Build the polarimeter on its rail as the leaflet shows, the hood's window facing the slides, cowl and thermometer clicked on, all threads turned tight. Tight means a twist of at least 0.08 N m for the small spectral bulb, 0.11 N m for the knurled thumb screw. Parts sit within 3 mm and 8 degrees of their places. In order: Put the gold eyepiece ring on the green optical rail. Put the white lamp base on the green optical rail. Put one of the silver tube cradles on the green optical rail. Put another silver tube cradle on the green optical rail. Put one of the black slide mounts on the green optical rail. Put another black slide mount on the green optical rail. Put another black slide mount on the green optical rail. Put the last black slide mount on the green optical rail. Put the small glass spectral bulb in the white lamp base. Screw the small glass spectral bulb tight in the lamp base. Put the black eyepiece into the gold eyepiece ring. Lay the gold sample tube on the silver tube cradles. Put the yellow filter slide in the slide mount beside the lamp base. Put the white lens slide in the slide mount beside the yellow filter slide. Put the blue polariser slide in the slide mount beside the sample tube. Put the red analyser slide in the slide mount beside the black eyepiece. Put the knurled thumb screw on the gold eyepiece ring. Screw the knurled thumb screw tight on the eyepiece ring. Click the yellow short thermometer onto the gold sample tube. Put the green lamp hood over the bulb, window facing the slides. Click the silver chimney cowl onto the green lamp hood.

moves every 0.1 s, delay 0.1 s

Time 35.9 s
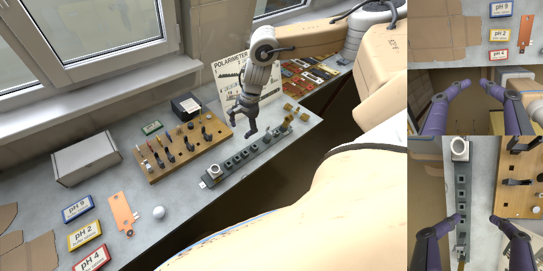C551 R525627352496600496443501582054t500465646i500535646e574536340 L394603234501600499582500557014t500516646i500485647e369523190 E465551

R446496481499500503500
R447498481
R448500482499500502500e453500503
R447502482499500503500
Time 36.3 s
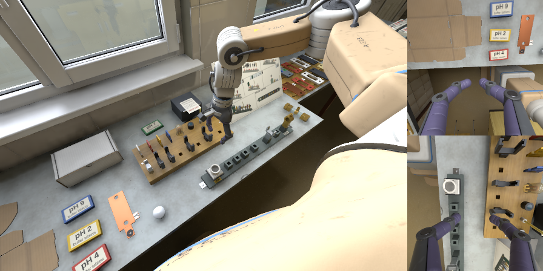C551 R505626346494600495443501582054t500465646i500535646e556536343 L394603234501600499582500557014t500516646i500485647e369523190 E465551

R446503482499500503500
R447504482499500502500
R448505482499500502500
R447506482499500503500
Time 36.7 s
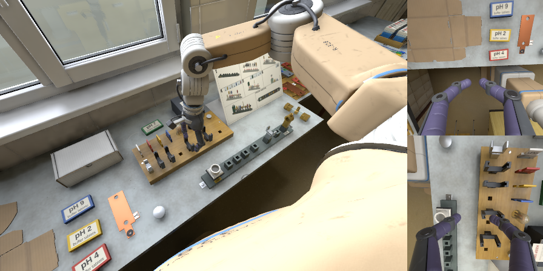C551 R479628338491599493442501582054t500465646i500535646e535539340 L394603234501600499582500557014t500516646i500485647e369522190 E465551

R448506483499500503500
R448506482e449506476
R449507483500500502500e450506471
R457513486500500503500
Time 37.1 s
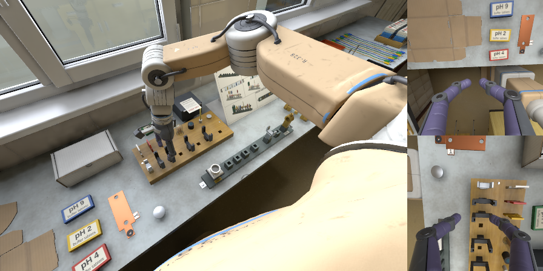C551 R457631331489599491442501582054t500465646i500535646e515541331 L394602234501600499582500557014t500516646i500485647e370522190 E465551

R467520489499500503500
R482524493
R494523497500500502500
R501518500
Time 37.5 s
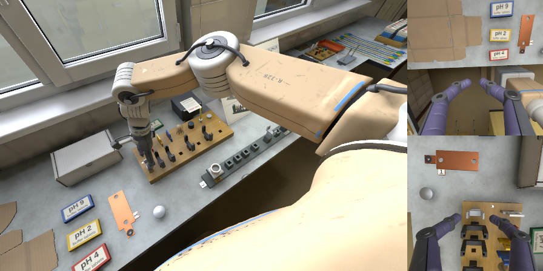C551 R447640327487599490442501582054t500465646i500535646e505549322 L394602234501600499582500557014t500516646i500485647e370522190 E465551

R502512500
R502505500
R502501500
hold
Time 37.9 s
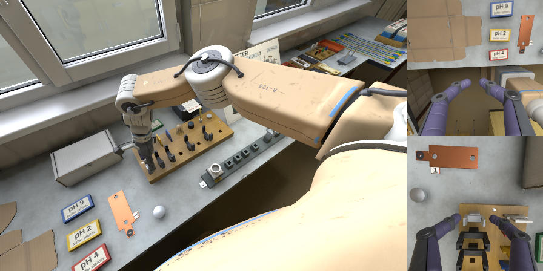C551 R447644328486599490442500582054t500465646i500535646e505551321 L394602234501600499582500557014t500516646i500485647e370522190 E465551

hold
hold
hold
R503498499
R504498499
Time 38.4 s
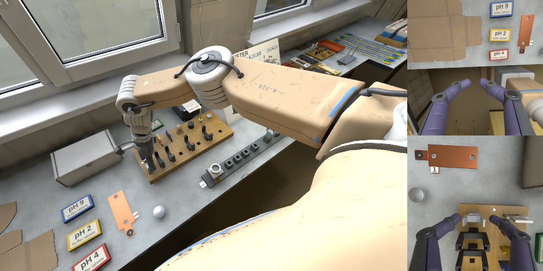C551 R447644328486599490442500582054t500465646i500535646e505551322 L394602234501600499582500557014t500516646i500485647e370522190 E465551

R504499499
hold
hold
R503498499t500501500i500499500
R504500500t500505500i500495500
